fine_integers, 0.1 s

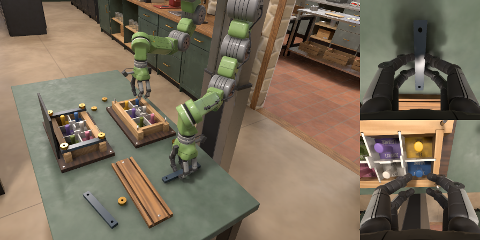R 378 -79 101, 1 0 -100, -1 -100 0, 29, tips 19 -23 146, 18 22 146, -18 21 146, -18 -21 146. L 442 383 20, 1 1 -100, 1 100 1, 15, tips 19 15 145, 18 -16 145, -18 -16 145, -18 15 145. Base. Camera 882 907 697, -51 -66 -55, -82 56 9
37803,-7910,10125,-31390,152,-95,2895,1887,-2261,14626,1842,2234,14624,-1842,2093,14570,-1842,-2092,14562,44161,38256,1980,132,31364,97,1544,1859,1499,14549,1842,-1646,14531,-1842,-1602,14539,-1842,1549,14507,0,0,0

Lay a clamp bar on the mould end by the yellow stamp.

38846,-9156,11472,-31393,722,-76,2920,1888,-2230,14625,1842,2196,14620,-1842,2272,14609,-1842,-2196,14564,44318,37528,3997,138,31374,102,51,1854,-851,13350,1842,1706,12640,-1842,1781,12652,-1842,-1689,12633,-19,14,1
